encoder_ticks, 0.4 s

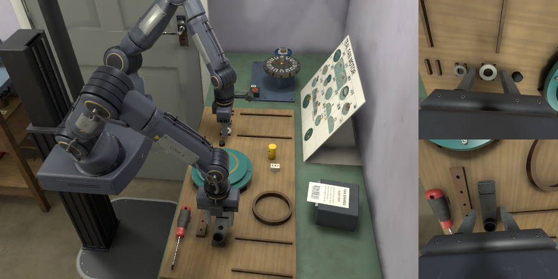R joints 14 36 -1 97 -27 44 -85, 477 -321 54, 0 0 -100, 100 0 0, 52. L joints -10 45 3 106 -37 39 43, 442 112 30, 0 0 -100, 0 -100 0, 54. Torso joints 529. Base. Camera 605 -986 958, -15 74 -66, 99 15 -6
2207,2461,2040,3152,1738,2554,1079,52,1937,2562,2083,3259,1632,2489,2537,54,529,0,0,2048

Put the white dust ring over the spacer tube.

2207,2461,2040,3152,1738,2554,1079,52,1939,2561,2083,3262,1629,2482,2537,7,529,0,0,2048
